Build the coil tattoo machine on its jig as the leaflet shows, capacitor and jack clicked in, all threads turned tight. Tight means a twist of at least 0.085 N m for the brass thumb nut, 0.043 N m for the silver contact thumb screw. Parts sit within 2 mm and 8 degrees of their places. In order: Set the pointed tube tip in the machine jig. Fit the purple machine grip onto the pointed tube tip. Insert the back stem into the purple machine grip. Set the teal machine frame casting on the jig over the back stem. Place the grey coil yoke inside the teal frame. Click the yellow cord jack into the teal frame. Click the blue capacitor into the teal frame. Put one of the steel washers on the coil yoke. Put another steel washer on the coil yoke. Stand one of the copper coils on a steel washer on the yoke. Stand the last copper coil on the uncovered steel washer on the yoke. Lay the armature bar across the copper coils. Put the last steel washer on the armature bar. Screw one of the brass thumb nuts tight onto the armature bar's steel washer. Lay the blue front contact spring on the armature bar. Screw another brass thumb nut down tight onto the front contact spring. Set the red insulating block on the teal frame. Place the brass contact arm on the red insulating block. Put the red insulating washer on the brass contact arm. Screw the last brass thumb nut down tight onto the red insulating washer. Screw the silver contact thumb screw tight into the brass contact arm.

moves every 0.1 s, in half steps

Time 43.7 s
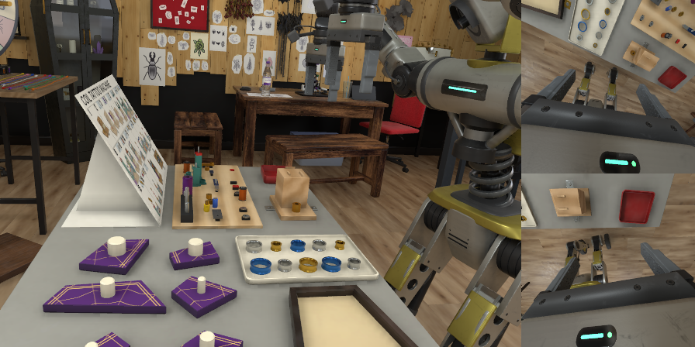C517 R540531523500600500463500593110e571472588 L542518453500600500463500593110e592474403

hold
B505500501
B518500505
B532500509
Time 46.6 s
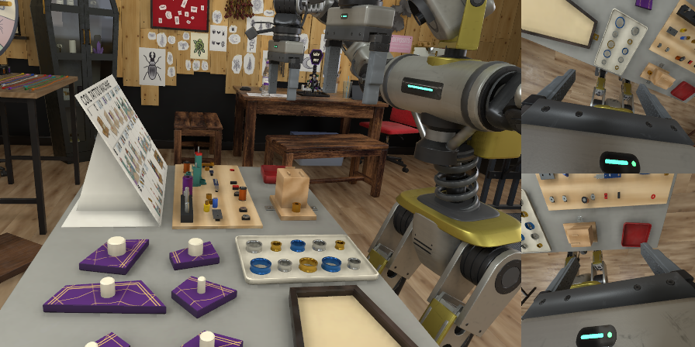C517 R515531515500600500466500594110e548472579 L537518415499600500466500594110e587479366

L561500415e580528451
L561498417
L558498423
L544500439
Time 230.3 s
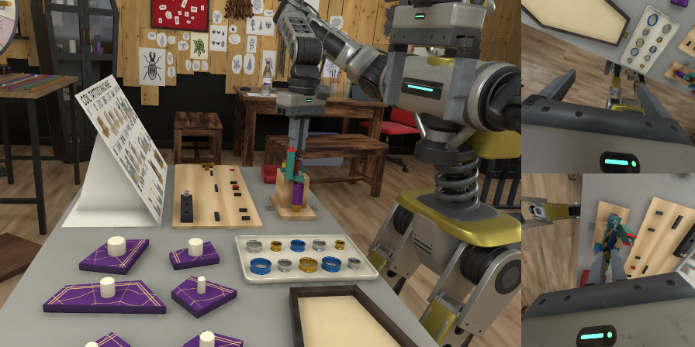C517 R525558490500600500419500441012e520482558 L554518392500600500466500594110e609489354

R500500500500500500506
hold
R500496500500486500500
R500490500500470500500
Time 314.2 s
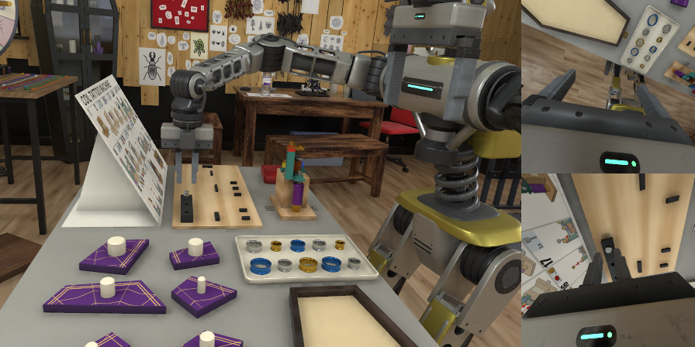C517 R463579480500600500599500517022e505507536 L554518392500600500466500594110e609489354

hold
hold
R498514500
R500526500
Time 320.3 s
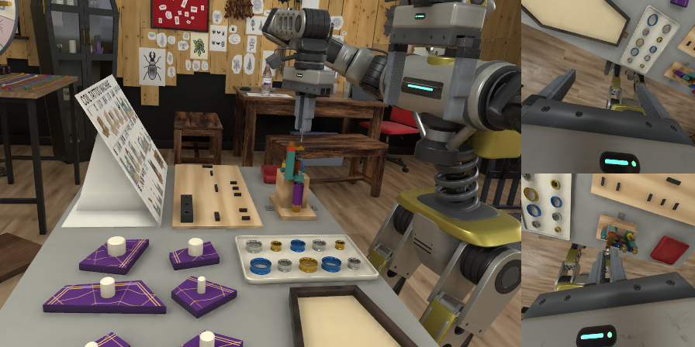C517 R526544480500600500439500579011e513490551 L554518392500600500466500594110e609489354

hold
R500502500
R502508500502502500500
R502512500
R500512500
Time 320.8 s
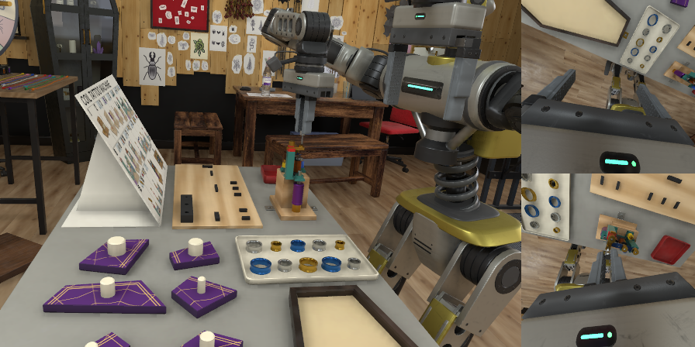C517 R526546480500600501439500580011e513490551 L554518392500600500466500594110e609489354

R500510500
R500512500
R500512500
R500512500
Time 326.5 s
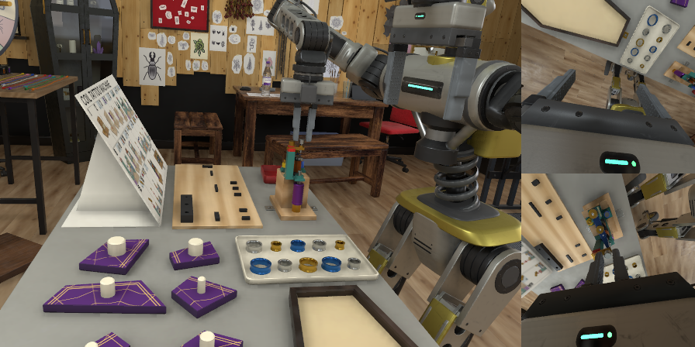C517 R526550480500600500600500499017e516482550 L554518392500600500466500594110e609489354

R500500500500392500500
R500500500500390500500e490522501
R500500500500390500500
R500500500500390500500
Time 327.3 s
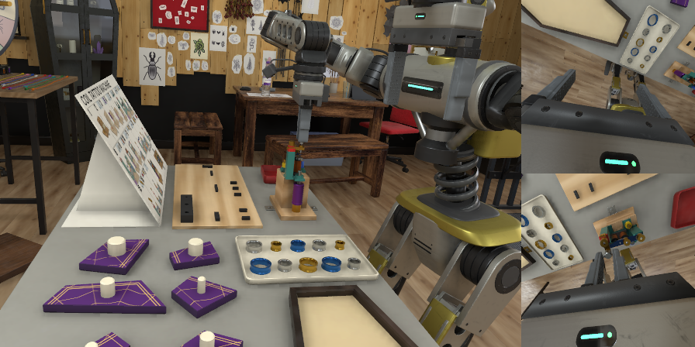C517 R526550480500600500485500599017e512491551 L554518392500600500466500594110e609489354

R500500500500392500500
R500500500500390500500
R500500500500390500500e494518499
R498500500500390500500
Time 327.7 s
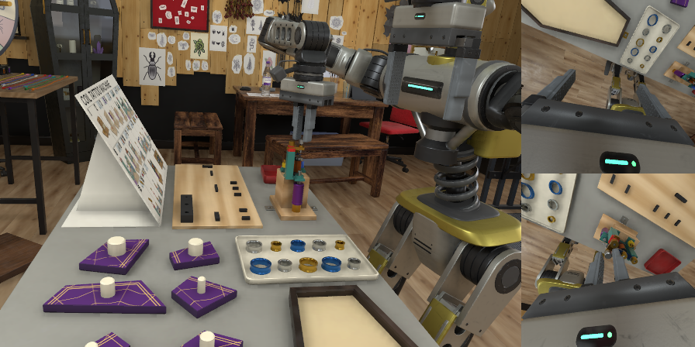C517 R526550480500600500418500557017e511495550 L554518392500600500466500594110e609489354

R500500500500398500483e496512501
R500500500500438500500
R500500500500488500500
R500500500500546500500
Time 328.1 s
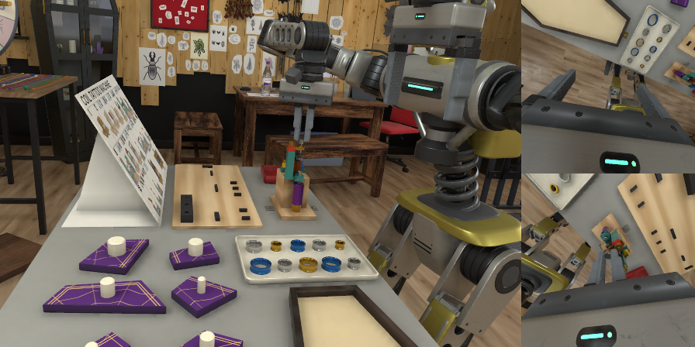C517 R526550480500600500404500529011e510497550 L554518392500600500466500594110e609489354

R500500500500590500500e506484497
R500500500502608500500
R500500500500610500500
R500500500500612500500e508478501
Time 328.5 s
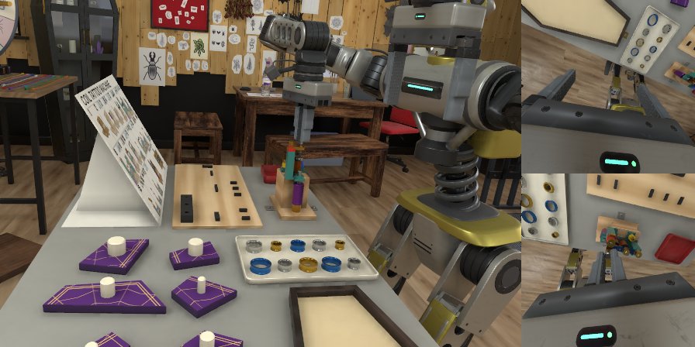C517 R526550480500600500453500588011e511494550 L554518392500600500466500594110e609489354

R500500500500612500500
R500500500500612500500
R500500500500612500500e508480501
R500500500500612500500
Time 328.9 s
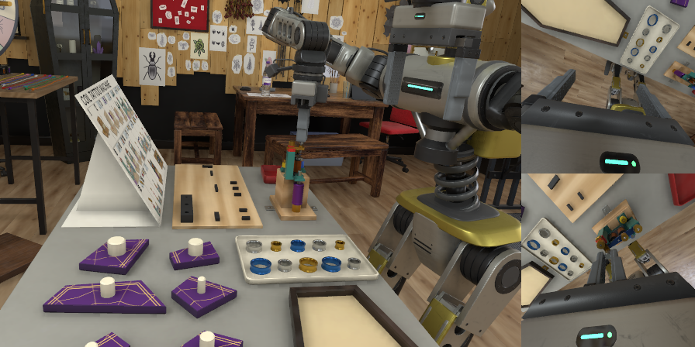C517 R526550480500600500534500594011e513489551 L554518392500600500466500594110e609489354

R502500500500612500500
R502500500500614500500e510478499
R500500500500612500500
R500500500500612500500
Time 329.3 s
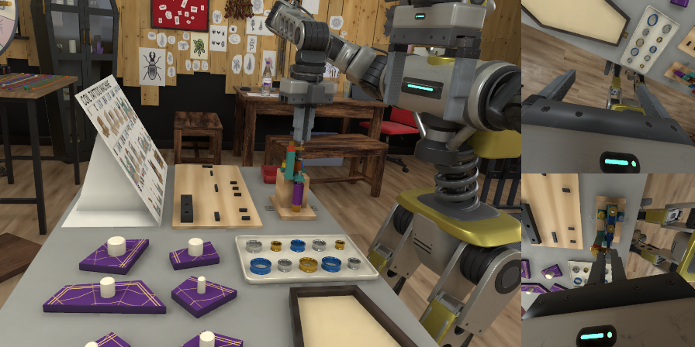C517 R526550480500600500593500538011e515485551 L554518392500600500466500594110e609489354

R500500500500612498500e512476498
R500500500500612498500
R500500500500612500500
R500500500500612500500e515474494
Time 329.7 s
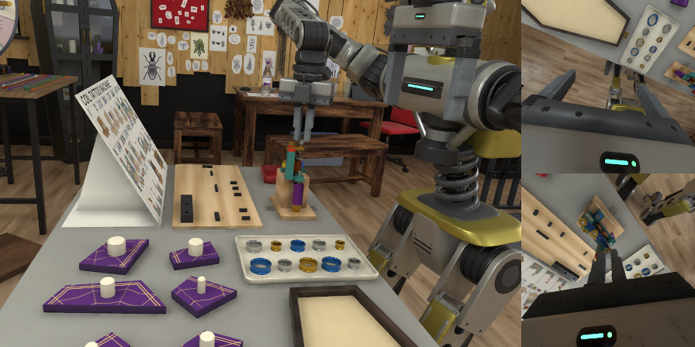C517 R526550480500600500590500457011e517480550 L554518392500600500466500594110e609489354

R500500500500612500500
R500500500500612500500
R500500500500612500500
R500500500500612500500e519470489
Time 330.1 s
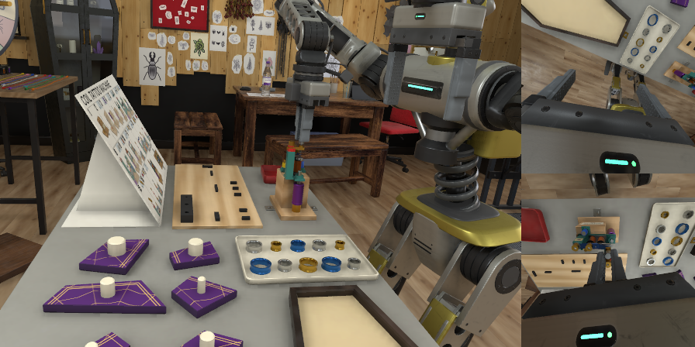C517 R526550480500600499529500404011e521475549 L554518392500600500466500594110e609489354

R500500500500612498500
R500500500500612500500
R500500500500612500500e524466485
R500500500500612500500
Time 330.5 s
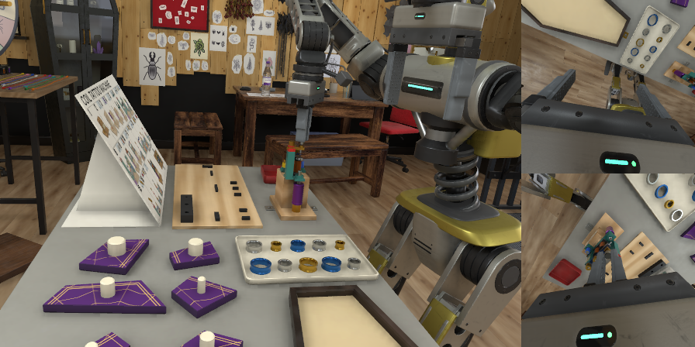C517 R526550480500600500448499415011e525468547 L554518392500600500466500594110e609489354

R500500500500606500500
R500500500500566500500
R500500500500524500500
hold
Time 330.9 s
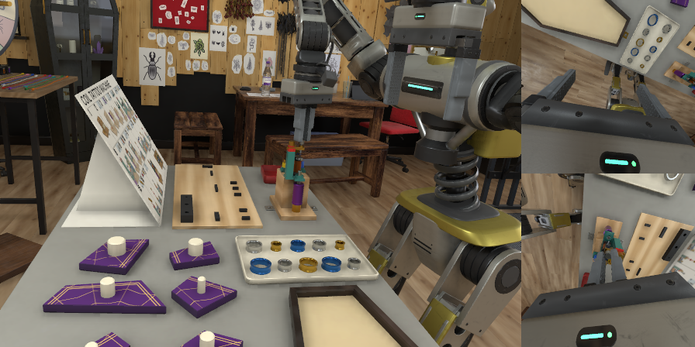C517 R526550480499600500419499442011e529463545 L554518392500600500466500594110e609489354

hold
R500500500500484500510
R500500500500462500506
R500500500500432500500
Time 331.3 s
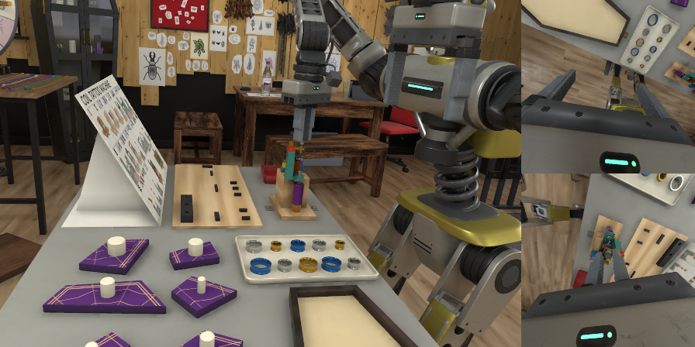C517 R526550480500600500431499427017e527465545 L554518392500600500466500594110e609489354

R500500500500406500500e479526511
R500500500500394500500
R500500500500390500500
R500500500500390500500
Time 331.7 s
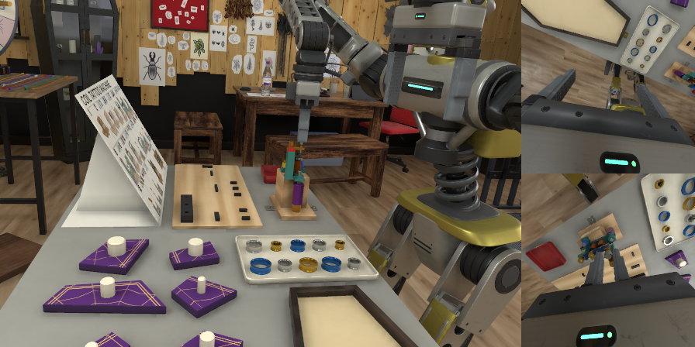C517 R526550480500600500503500400017e523471548 L554518392500600500466500594110e609489354

R500500500500390500500e483526508
R500500500500390500500
R500500500500390500500
R498500500500392500500e487524506
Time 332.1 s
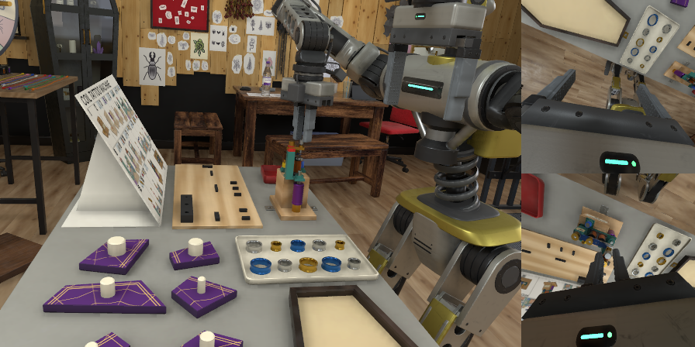C517 R526550480500600500568500427017e519477549 L554518392500600500466500594110e609489354

R500500500498392500500
R502500500498390500500
R500500500500390500500e488522502
R500500500500390500500
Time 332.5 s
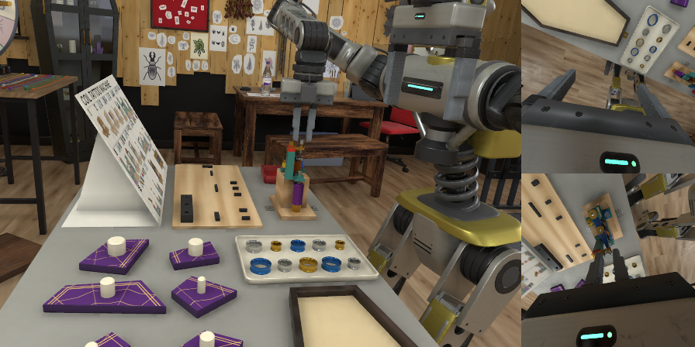C517 R526550480500600500600500499017e516482551 L554518392500600500466500594110e609489354

R500500500500390500500
R500502500500392500500e492516499
R500500500500392500500
R500500500500390500500
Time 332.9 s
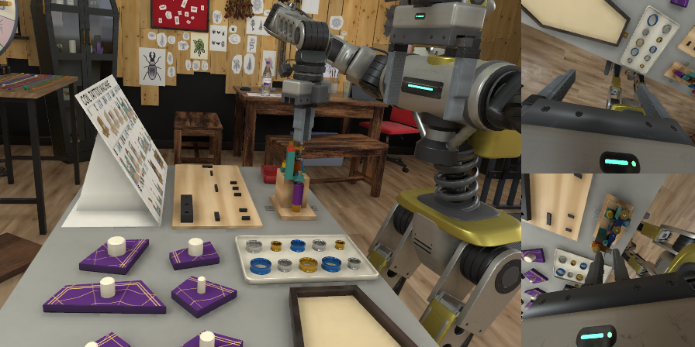C517 R526550480500600500570500572017e514487551 L554518392500600500466500594110e609489354

R500500500500390500500
R498500500500390500500e492518499
R500500500500390500500
R500500500500392500500
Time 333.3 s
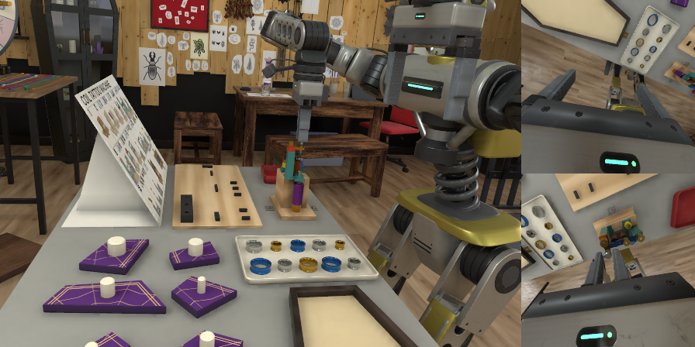C517 R526550480500600500485500599017e512491550 L554518392500600500466500594110e609489354

R500500500500392500500e494516503
R500500500500390500500
R500500500500390500500
R500500500500390500500e496514499
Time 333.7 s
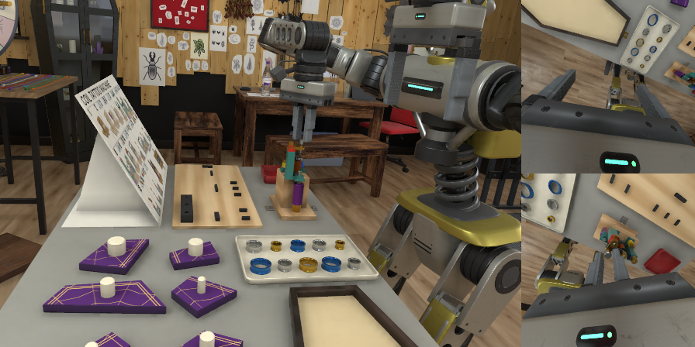C517 R526550480500600500418500557017e511495550 L554518392500600500466500594110e609489354

R500500500500398500482
R500500500500438500500
R500502500500488500500
R500502500500544500500
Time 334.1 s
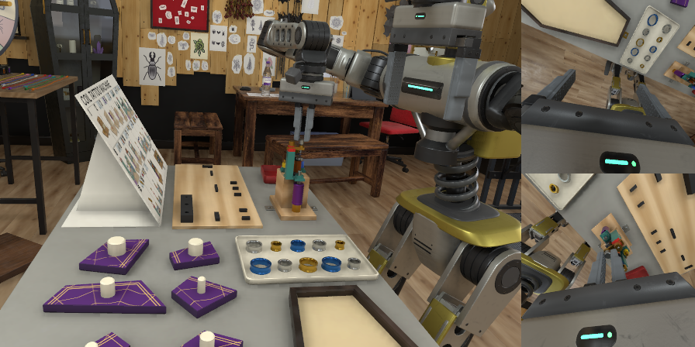C517 R526550480500600500404500529011e510497550 L554518392500600500466500594110e609489354

R500502500500588500500e504484501
R500502500500610500500
R500502500500614500500e506480501
R500502500500612500500
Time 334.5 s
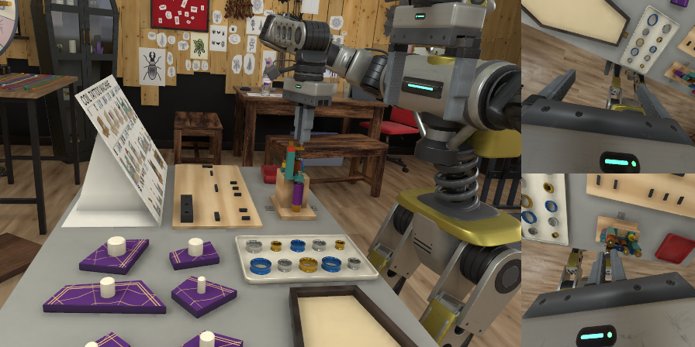C517 R526550480500600500454499589011e511494550 L554518392500600500466500594110e609489354

R500502500500612500500
R500502500500612500500e508480501
R500502500500612500500
R500502500500612500500
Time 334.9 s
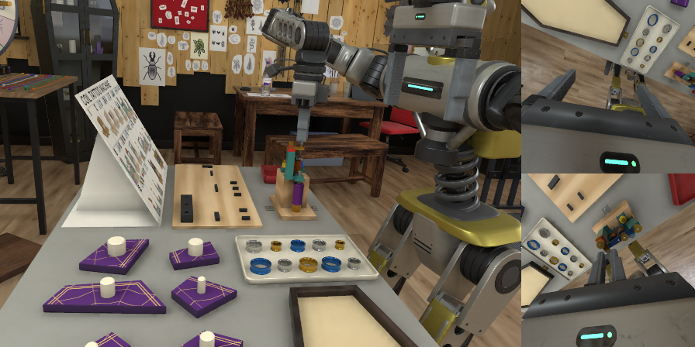C517 R526550480500600500524500597011e513490550 L554518392500600500466500594110e609489354

R500502500500612500500e510476499
R500502500500612500500
R500502500500612500500
R500502500500612500500e510480501
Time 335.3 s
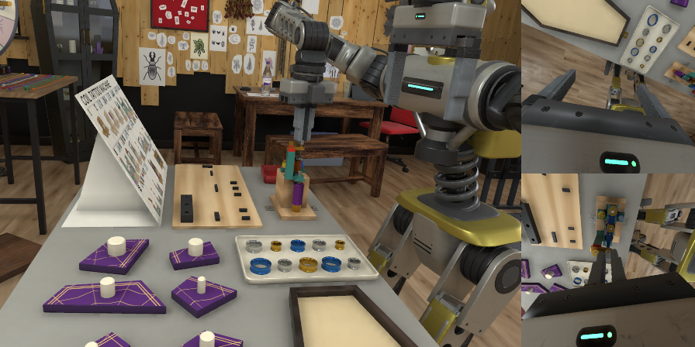C517 R526550480500600500593500538011e515485550 L554518392500600500466500594110e609489354

R500502500500612500500
R500502500500614500500e512476498
R500502500500612500500
R500502500500612500500e514474496
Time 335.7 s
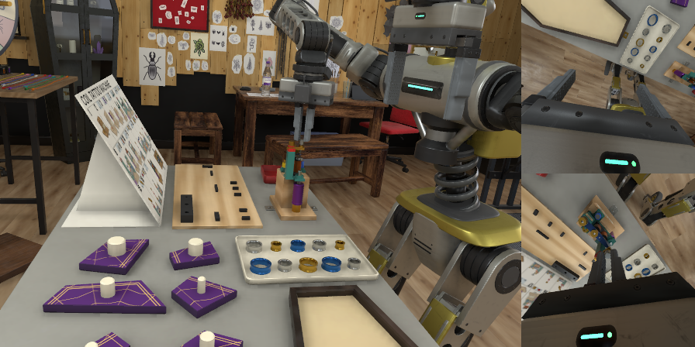C517 R526550480500600500590500457011e517480550 L554518392500600500466500594110e609489354

R500502500500612500500
R500502500500612500500
R500502500500612498500e517470494
R500502500500612498500
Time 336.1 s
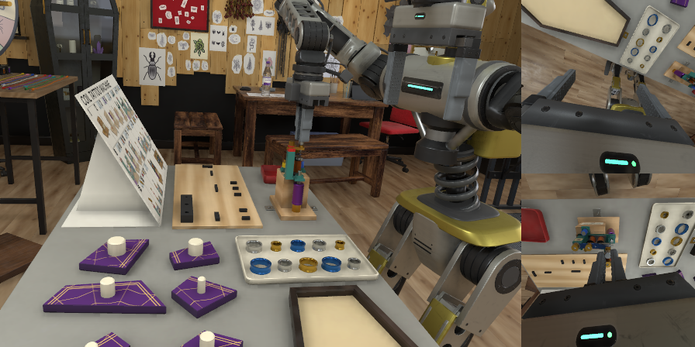C517 R526550480500600499528499404011e520475549 L554518392500600500466500594110e609489354

R500502500500612500500
R500502500500612500500
R500500500500612500500e522468487
R500502500500612500500
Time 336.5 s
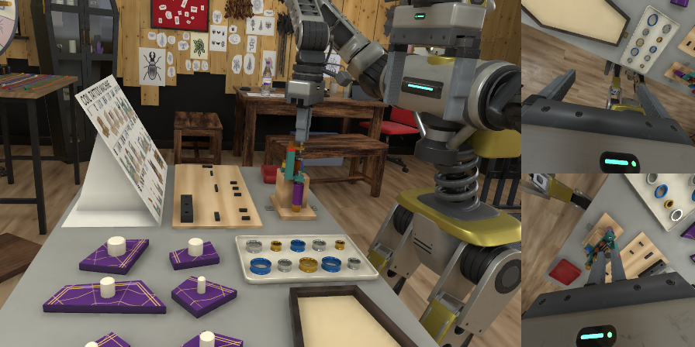C517 R526550480500600499448499415011e525468547 L554518392500600500466500594110e609489354

R500502500500606500500
R500500500500566500500
R500500500500524500500
hold
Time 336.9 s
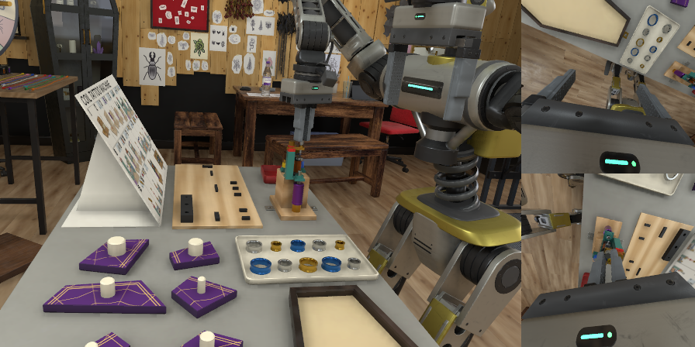C517 R526550480499600500419499442011e528464545 L554518392500600500466500594110e609489354

hold
R500500500500484500510
R500500500500462500506
R500502500500432500500
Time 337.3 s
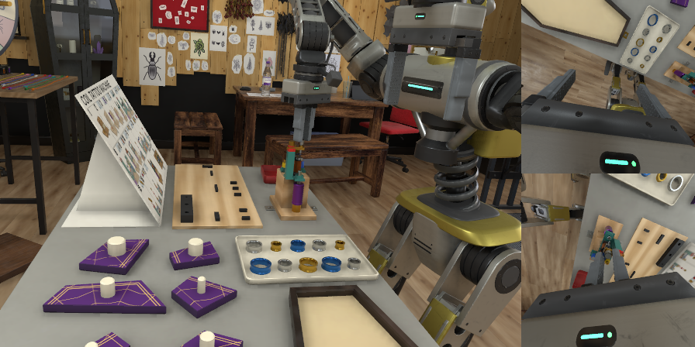C517 R526550480499600500427499432017e527465546 L554518392500600500466500594110e609489354

R500500500500406500500e481524509
R500500500500394500500
R500500500500390500500
R500500500500390500500
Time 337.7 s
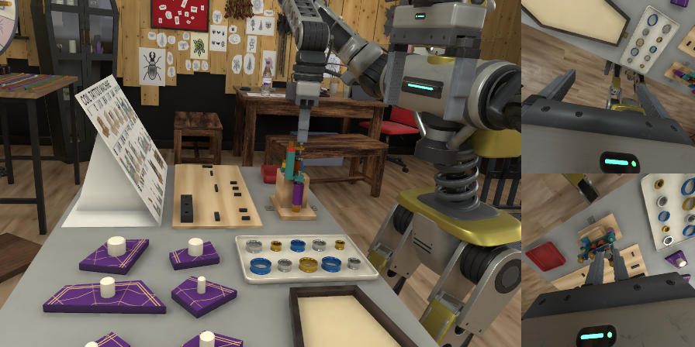C517 R526550480500600500493500400017e522471548 L554518392500600500466500594110e609489354

R500500500500390500500e483528508
R500500500500390500500
R500500500500392500500
R498500500500392500500e487524506
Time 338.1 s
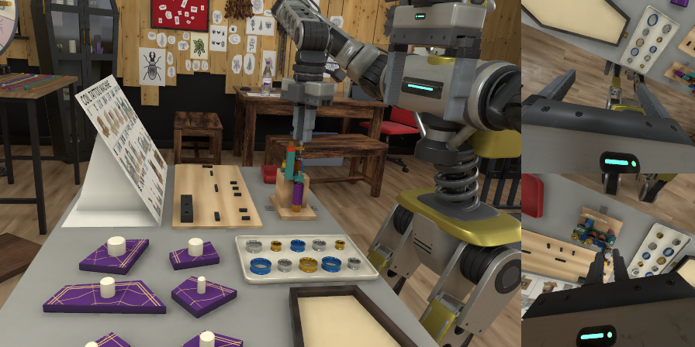C517 R526550480500600500575500434017e518478550 L554518392500600500466500594110e609489354

R500500500500390500500
R500500500498390500500
R500500500498390500500e490520503
R500500500500390500500
